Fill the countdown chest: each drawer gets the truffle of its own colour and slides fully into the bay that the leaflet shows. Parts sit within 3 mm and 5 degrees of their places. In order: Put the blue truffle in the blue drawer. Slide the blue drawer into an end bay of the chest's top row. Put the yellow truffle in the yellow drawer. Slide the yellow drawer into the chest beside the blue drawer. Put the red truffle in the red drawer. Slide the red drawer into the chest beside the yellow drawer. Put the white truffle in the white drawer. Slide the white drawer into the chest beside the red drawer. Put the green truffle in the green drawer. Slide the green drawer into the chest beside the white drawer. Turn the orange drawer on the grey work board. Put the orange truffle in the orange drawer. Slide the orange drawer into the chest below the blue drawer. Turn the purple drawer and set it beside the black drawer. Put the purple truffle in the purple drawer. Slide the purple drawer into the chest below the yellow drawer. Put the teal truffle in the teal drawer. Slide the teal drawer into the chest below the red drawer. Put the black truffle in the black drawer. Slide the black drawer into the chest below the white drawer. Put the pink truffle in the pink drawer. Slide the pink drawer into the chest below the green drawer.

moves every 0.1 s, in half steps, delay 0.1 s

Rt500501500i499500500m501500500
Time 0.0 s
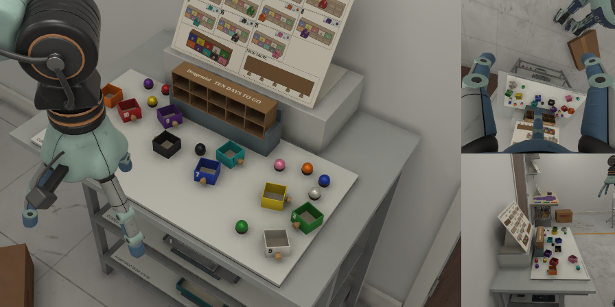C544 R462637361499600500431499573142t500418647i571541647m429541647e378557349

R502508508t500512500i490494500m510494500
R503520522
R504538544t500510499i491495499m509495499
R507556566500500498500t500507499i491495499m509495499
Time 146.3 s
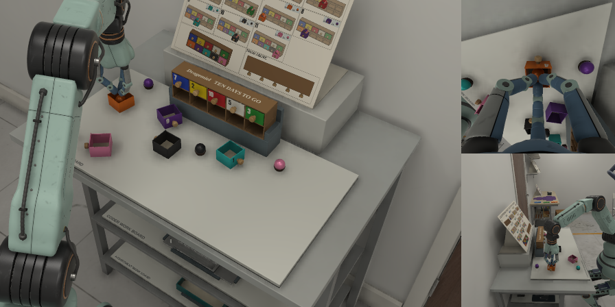C544 R436719526500600500597500524004t500489647i509505647m491505647e435635442

R500490500500502498500t500486500i513507500m488508500
R496490504498512496500i512507500
R492494508494526494500
R485494515489548486500m496502500
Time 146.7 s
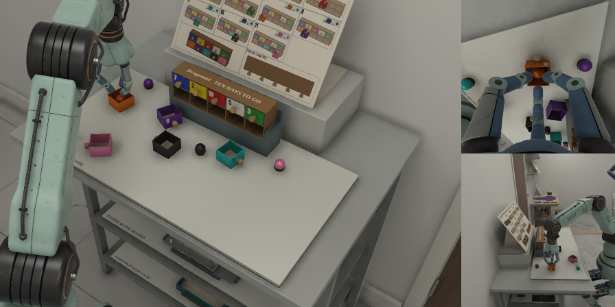C544 R435717526501600499598499521025t500478647i518510647m483510647e434635442

R479494523485568477500
R475496527485578469500
R475500527487580465500
R477508525491574464500
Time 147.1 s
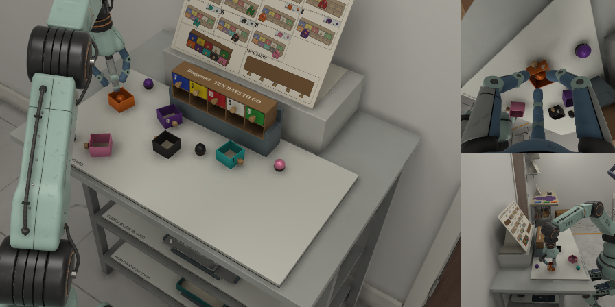C544 R432716530514598486595483475033t500476647i521512647m479512647e429645453

R479520521495566466500
R485530513497546474500
R494534508499522486500
R498522504500508494500
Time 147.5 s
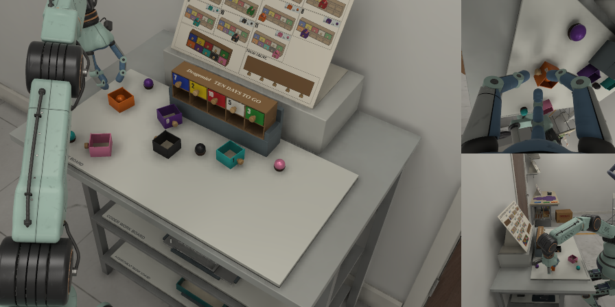C544 R428719534527592472567461437033t500476647i521512647m479512647e421661465

hold
hold
hold
hold
R504512496t500506500i495497500m505497500
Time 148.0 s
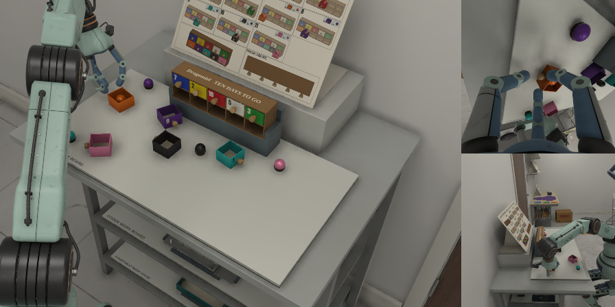C544 R427722535529591471564459434033t500476647i521512647m479512647e420663467

R506524492
R506524492t500506500i495497500
R504518496t500506500i495497500m505497500
R502510496t500505500i495497500m505497500
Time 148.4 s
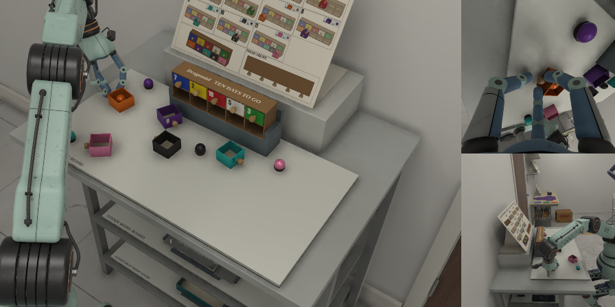C544 R428725534529591471564459434022t500481647i517510647m483510647e421661466

R502504498t500505500i495497500m505497500
Rt500505500i495497500m505497500
Rt500505500i499500499m501500499
Rt500505500
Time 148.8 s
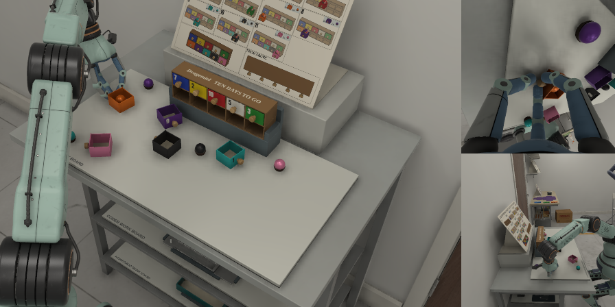C544 R429727533529591471564459434012t500488647i513507648m487507648e421661465

Rt500505500
Rt500501499i497499499m503499499
Rt500502498i493496497m507496497
Rt500505497i489494495m511494495
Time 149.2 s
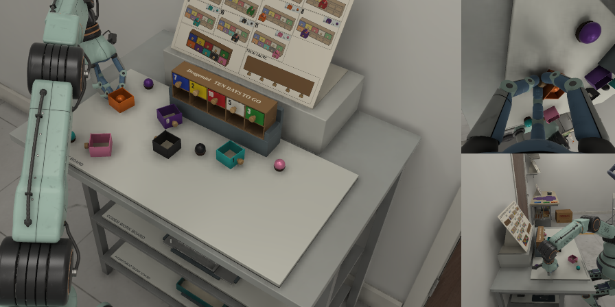C544 R429727533529591471564459435008t500494646i513507647m486507647e421661465

Rt500506496i487494493m513494493
Ri488495494m512495494
hold
Rt500502499i491497496m508497496
R500496500
R500490500m509497496
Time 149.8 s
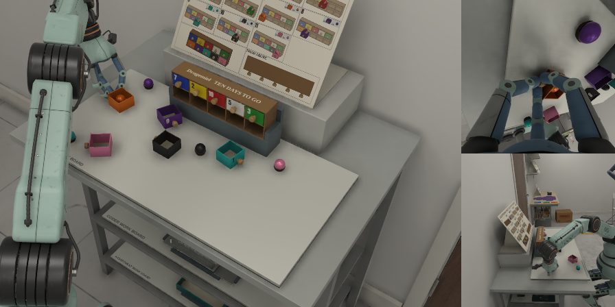C544 R429727533529591471564459435005t500495644i512505646m487505646e421661465

R502478498t500502499
R504468494500494500500
R513456482498478500500
R521450471498462498500
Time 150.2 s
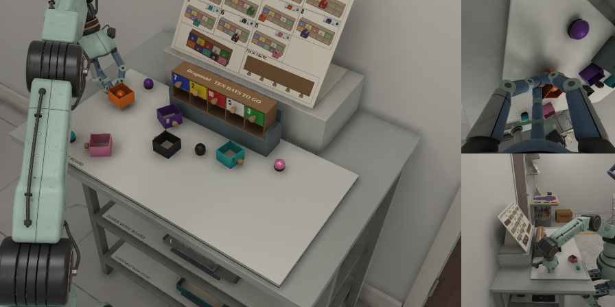C544 R430721532530591472566459437005t500495645i512505646m487505646e422659464

R532460457500448498500m509498496
R538476449500436498500
R540488446498432498500i490497495m510497495
R540494446498430498500t500504498i488496494m511496494
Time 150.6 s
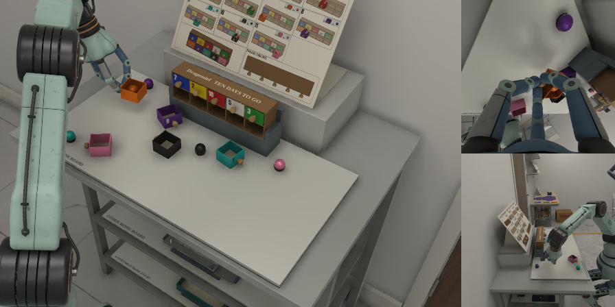C544 R438714523540591487586458470005t500495645i512505646m488506646e425641450

R542496446500432498500i487496494m512496494
R544496444500432500500
R544498444500432500500
R542498446500432498500
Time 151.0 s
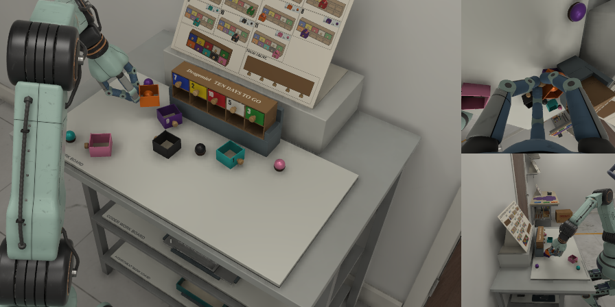C544 R447713512542591509589458518005t500495645i512505646m488505646e432626428

R544498446500430498500
R548498448500432498500
R552496458500436498500
R549496474500444498500
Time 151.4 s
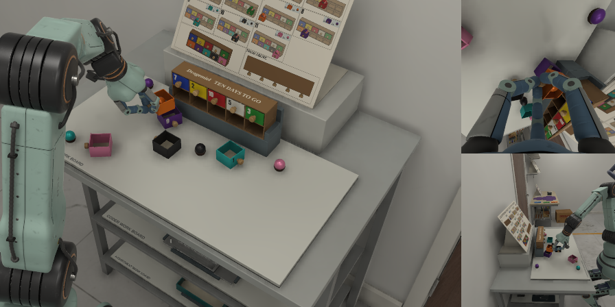C544 R457713501532590529568456559005t500495645i512505646m488505646e435619407

R538498492500462498500
R528500505500480498500
R516500509t500503499i489497495m511497496
R504500504t500501499i490498495m509498496
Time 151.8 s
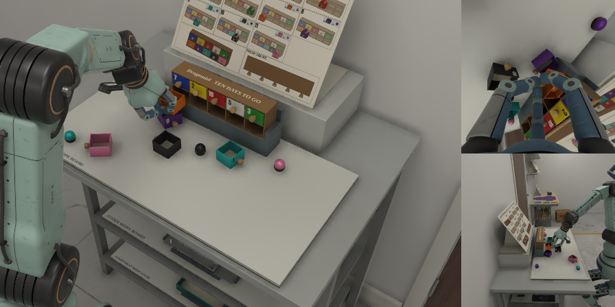C544 R465713500525590537551455574005t500495645i512505646m488505646e435617400

hold
hold
Ri490498496
hold
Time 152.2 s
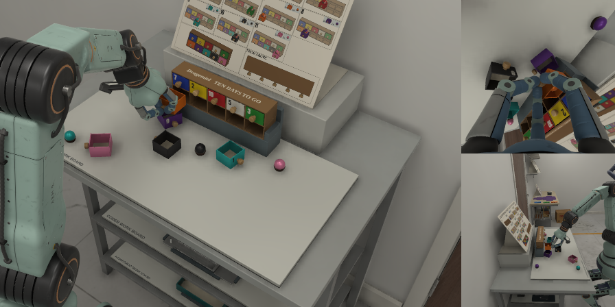C544 R465713500525590537551455574005t500495644i512505646m487506646e435617401

Rt500502500
hold
Ri490498495
R506502506
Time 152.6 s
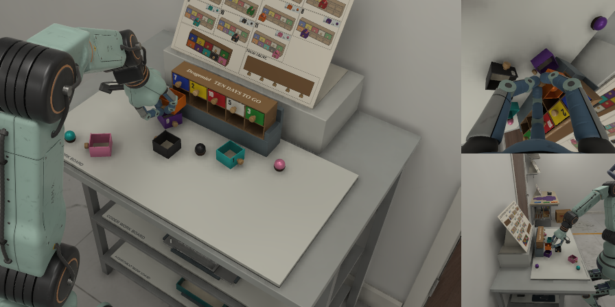C544 R465713500525590537551456574005t500495645i512505647m488506646e435617401

R510502512502498502500
R513502519
R515498523
R517500527
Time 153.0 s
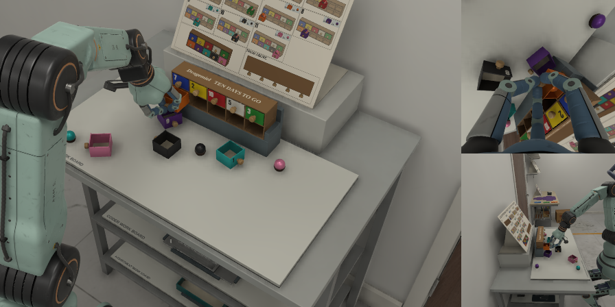C544 R467713503524590538550456574005t500495645i512505646m487506646e436618403

R519502529
R517502523
R511502516
R506500508
